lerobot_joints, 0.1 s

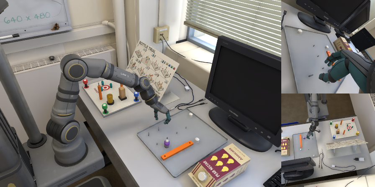R joints -24 17 -29 111 -36 39 83, 496 -98 828, 0 1 -100, 49 -87 -1, 34, tips 12 16 105, 20 62 106, 5 62 105. Torso joints 407. Base. Camera 18 -670 1541, 43 68 -60, 84 -54 -1
{"j1.pos": -24.2, "j2.pos": 17.3, "j3.pos": -29.4, "j4.pos": 110.5, "j5.pos": -35.9, "j6.pos": 39.3, "j7.pos": 83.4, "grip.pos": 42, "thumb_x.pos": 12.4, "thumb_y.pos": 15.8, "thumb_z.pos": 104.8, "index_x.pos": 20.4, "index_y.pos": 62.3, "index_z.pos": 105.5, "middle_x.pos": 5.1, "middle_y.pos": 62.3, "middle_z.pos": 105.2, "t1.pos": 406.9, "forward.pos": 0.0, "left.pos": 0.0, "turn_left.pos": 0.0}

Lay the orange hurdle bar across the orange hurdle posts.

{"j1.pos": -19.4, "j2.pos": 23.6, "j3.pos": -31.4, "j4.pos": 105.2, "j5.pos": -32.0, "j6.pos": 41.4, "j7.pos": 85.5, "grip.pos": 42, "thumb_x.pos": 12.5, "thumb_y.pos": 15.5, "thumb_z.pos": 104.9, "index_x.pos": 20.3, "index_y.pos": 62.4, "index_z.pos": 105.5, "middle_x.pos": 5.1, "middle_y.pos": 62.4, "middle_z.pos": 105.2, "t1.pos": 406.9, "forward.pos": -0.1, "left.pos": 0.1, "turn_left.pos": 0.0}
